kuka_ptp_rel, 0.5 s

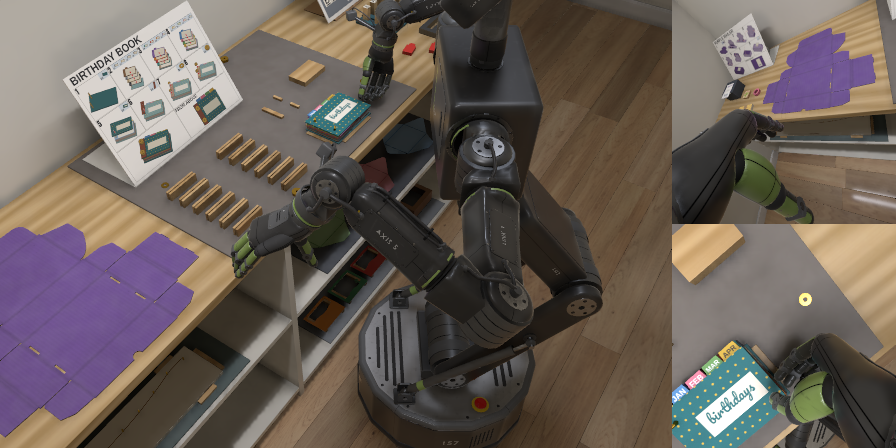R joints 91 120 -111 131 -101 62 -57, 246 -413 855, 36 63 -69, -15 -69 -71, 14, tips 15 32 124, 21 61 125, 4 61 126, -13 59 121, -28 62 109. L joints 90 88 -60 119 85 -84 31, 400 390 1099, 0 0 -100, -100 0 0, 96, tips 15 12 123, 21 -106 124, 4 -106 125, -13 -107 122, -28 -104 102. Torso joints 394. Base. Camera 274 1145 1990, 2 -69 -73, -100 -2 -2

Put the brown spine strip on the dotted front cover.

R: PTP_REL {A1 -3.06, A2 -2.15, A3 7.53, A4 3.20, A5 -4.50, A6 11.71, A7 5.77}
R: GRIP(11.9)
R: SET_ring({ring_x 0.0, ring_y 1.0, ring_z 0.0})
L: PTP_REL {A1 -0.03, A2 -0.03, A3 -0.03, A4 -0.07, A5 -0.03, A6 0.04, A7 -0.04}
